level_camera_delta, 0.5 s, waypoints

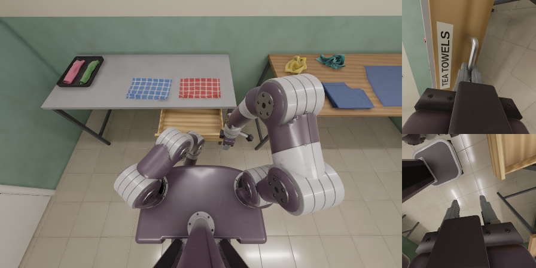R 136 667 294, 0 100 1, 18 -1 98, 50. L -75 909 400, 0 41 91, 1 91 -41, 12. Base. Head 0 62. Camera 1609, 0 88 47, 100 0 0

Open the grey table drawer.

R501500500 L499501461499501501488 B500500500 E502499
